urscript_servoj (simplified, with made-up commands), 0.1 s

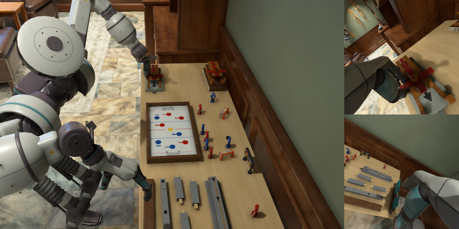R joints 55 108 -1 131 93 -67 42, 542 -400 367, 0 0 -100, 100 0 0, 119, tips 21 -14 152, 30 130 154, 6 130 155. L joints 45 130 -59 126 -119 54 -47, 326 745 101, 0 1 -100, 13 -99 -1, 13, tips 21 -40 153, 34 -74 154, 9 -73 154. Torso joints 360. Base. Camera 766 -932 1127, -12 77 -63, 99 16 2
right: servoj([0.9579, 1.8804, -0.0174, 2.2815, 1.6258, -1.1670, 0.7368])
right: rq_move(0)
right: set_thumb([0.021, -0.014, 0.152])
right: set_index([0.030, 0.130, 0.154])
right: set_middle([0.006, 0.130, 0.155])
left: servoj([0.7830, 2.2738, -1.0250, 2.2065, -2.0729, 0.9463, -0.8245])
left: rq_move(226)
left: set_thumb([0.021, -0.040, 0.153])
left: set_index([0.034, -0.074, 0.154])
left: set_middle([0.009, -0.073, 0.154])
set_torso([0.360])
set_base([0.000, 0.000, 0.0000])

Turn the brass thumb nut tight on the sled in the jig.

right: servoj([0.9530, 1.8815, -0.0131, 2.2812, 1.6260, -1.1663, 0.7378])
left: servoj([0.7664, 2.2580, -0.9932, 2.1977, -2.0104, 0.9993, -0.7945])
left: rq_move(255)
left: set_thumb([0.022, -0.046, 0.151])
left: set_index([0.033, -0.072, 0.154])
left: set_middle([0.009, -0.070, 0.153])
set_base([0.000, 0.000, -0.0002])
